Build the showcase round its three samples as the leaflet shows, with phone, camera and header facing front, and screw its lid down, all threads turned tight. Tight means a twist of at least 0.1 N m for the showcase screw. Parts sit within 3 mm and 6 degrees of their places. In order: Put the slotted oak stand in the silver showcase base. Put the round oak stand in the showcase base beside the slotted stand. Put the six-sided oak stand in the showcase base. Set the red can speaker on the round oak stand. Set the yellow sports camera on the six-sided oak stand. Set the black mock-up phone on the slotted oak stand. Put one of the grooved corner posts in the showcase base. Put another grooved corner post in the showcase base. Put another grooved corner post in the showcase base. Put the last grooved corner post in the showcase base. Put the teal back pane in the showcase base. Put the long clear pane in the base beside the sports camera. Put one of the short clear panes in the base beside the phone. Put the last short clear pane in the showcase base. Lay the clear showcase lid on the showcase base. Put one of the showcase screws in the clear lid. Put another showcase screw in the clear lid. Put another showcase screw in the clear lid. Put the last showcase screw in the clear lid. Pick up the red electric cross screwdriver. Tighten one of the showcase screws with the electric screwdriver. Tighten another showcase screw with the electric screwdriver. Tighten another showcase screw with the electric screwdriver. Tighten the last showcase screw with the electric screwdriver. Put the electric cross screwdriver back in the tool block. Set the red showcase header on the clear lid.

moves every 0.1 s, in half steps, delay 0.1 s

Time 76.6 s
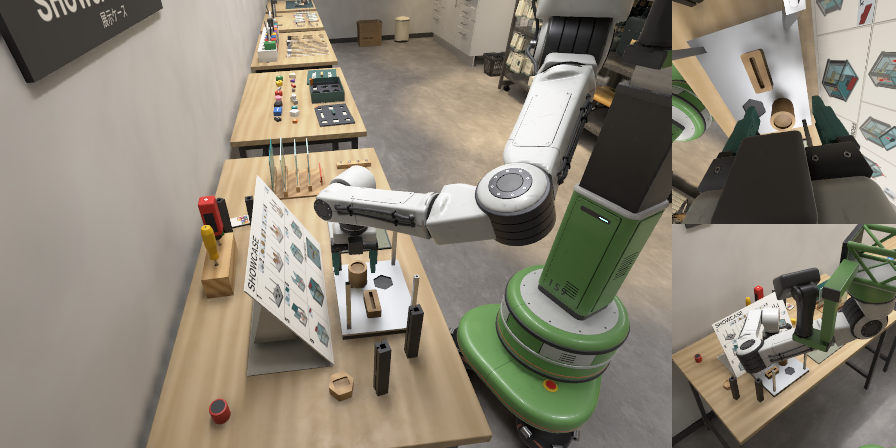C538 R502665416500600500400500496076e560582364

R479492386500510500500e533476474
R479492389500510500500e529482479
R479492389500510500500e524484482
R479492389500510500500e518486487
R478492388500510500500e513488491
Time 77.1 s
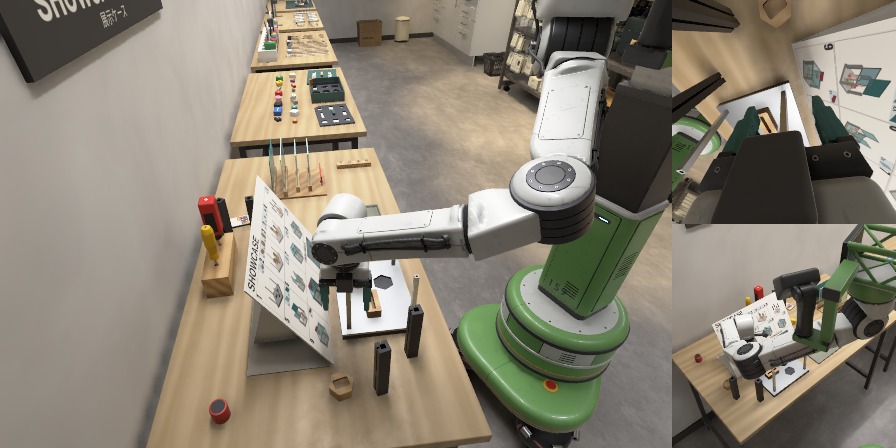C538 R497663386500600500400500506076e568576357

R480492391500510500500e508492494
R481496395500510500500e499494498
R485510415498508501500
R489528441498508501500
R497558472500508500500
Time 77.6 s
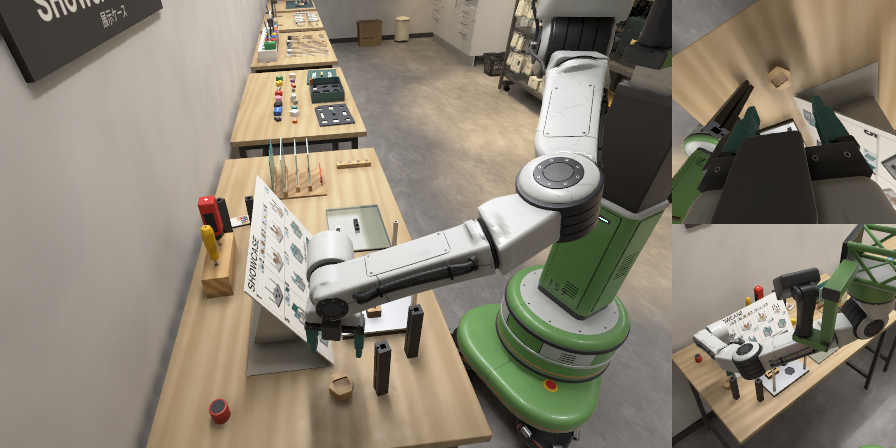C538 R492664360500600500401500514076e569574356

R504578492500506500500
R511570505498504501500
R513546508
R511524505
R505510504
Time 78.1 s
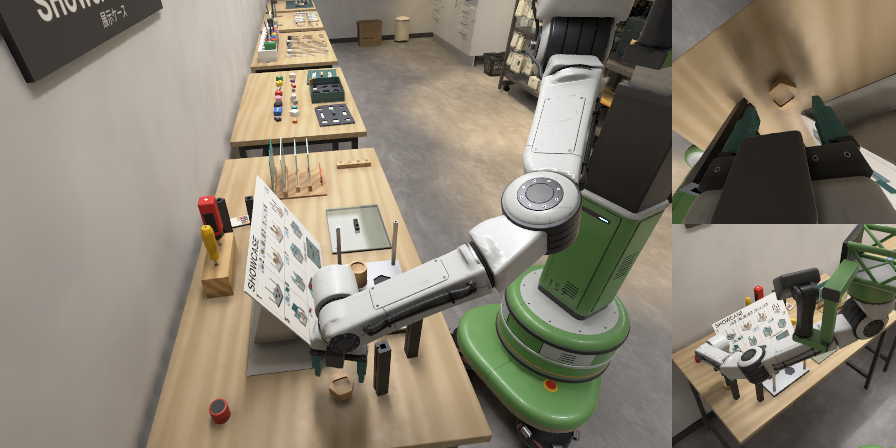C538 R494679358500600500402500518076e568584360

hold
hold
R500500500
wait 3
R500514500
R499530498e487512512
